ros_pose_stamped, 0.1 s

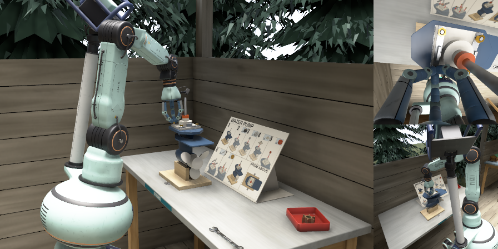R 305 134 1000, 8 -9 -99, -40 -91 5, 0, tips 0 -6 144, 7 4 145, -9 3 144. Base. Camera -430 -1376 1313, 46 87 -20, 88 -47 0
pose: {position: {x: 0.3053, y: 0.1342, z: 0.9995}, orientation: {x: 0.977, y: -0.203, z: 0.049, w: 0.037}}
gripper: {position: 0.0000}
thumb: {thumb_x: 0.0000, thumb_y: -0.0058, thumb_z: 0.1443}
index: {index_x: 0.0069, index_y: 0.0035, index_z: 0.1451}
middle: {middle_x: -0.0093, middle_y: 0.0035, middle_z: 0.1443}
base: {forward: 0.0000, left: 0.0000, turn_left: 0.000}

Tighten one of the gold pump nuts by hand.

pose: {position: {x: 0.3062, y: 0.1337, z: 0.9945}, orientation: {x: 0.942, y: -0.330, z: 0.054, w: 0.033}}
thumb: {thumb_x: 0.0005, thumb_y: -0.0001, thumb_z: 0.1414}
index: {index_x: -0.0041, index_y: -0.0017, index_z: 0.1382}
middle: {middle_x: 0.0008, middle_y: -0.0008, middle_z: 0.1385}
base: {forward: 0.0001, left: 0.0000, turn_left: 0.000}
